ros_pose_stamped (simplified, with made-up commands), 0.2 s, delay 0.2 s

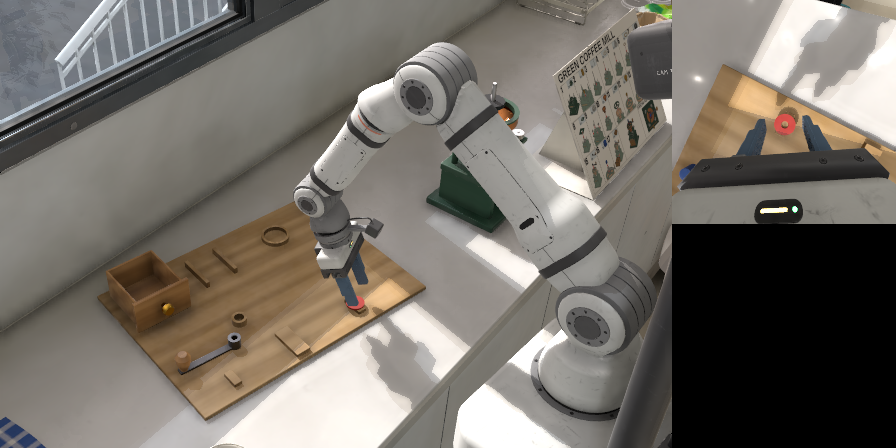R 523 11 56, -32 -15 -94, -42 91 0, 52. Base. Camera -281 953 1233, 52 -57 -64, -73 -69 2
pose: {position: {x: 0.5232, y: 0.0109, z: 0.0564}, orientation: {x: 0.210, y: -0.961, z: 0.040, w: 0.173}}
gripper: {position: 0.0517}
base: {forward: 0.0000, left: 0.0000, turn_left: 0.000}

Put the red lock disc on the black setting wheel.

pose: {position: {x: 0.5235, y: 0.0110, z: 0.0347}, orientation: {x: 0.211, y: -0.961, z: 0.040, w: 0.174}}
base: {forward: -0.0002, left: 0.0000, turn_left: 0.000}
